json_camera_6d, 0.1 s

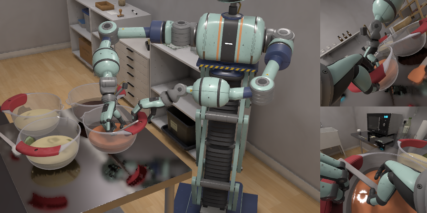R -171 111 1699, 46 84 28, -47 50 -73, 17, tips 17 24 107, 17 69 108, 6 43 72, -10 41 63. L -82 59 1706, -36 83 42, 93 29 23, 24, tips 16 -26 123, 21 -64 124, 4 -65 124, -12 -70 122. Camera 988, 1 -88 -47
{"right": {"position": [-0.171, 0.111, 1.699], "rotation": [0.755, -0.207, -0.622, -0.468, 0.496, -0.732], "gripper": 0.017, "thumb": [0.017, 0.024, 0.107], "index": [0.017, 0.069, 0.108], "middle": [0.006, 0.043, 0.072], "ring": [-0.010, 0.041, 0.063]}, "left": {"position": [-0.082, 0.059, 1.706], "rotation": [-0.071, -0.471, 0.879, 0.931, 0.286, 0.228], "gripper": 0.024, "thumb": [0.016, -0.026, 0.123], "index": [0.021, -0.064, 0.124], "middle": [0.004, -0.065, 0.124], "ring": [-0.012, -0.070, 0.122]}}

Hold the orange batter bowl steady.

{"right": {"position": [-0.174, 0.096, 1.695], "rotation": [0.755, -0.207, -0.622, -0.468, 0.495, -0.732], "gripper": 0.023, "thumb": [0.016, 0.020, 0.107], "index": [0.016, 0.073, 0.107], "middle": [0.006, 0.043, 0.073], "ring": [-0.010, 0.041, 0.065]}, "left": {"position": [-0.083, 0.059, 1.706], "rotation": [-0.073, -0.472, 0.879, 0.933, 0.278, 0.227], "gripper": 0.024, "thumb": [0.016, -0.025, 0.123], "index": [0.021, -0.065, 0.124], "middle": [0.004, -0.066, 0.125], "ring": [-0.012, -0.071, 0.122]}}
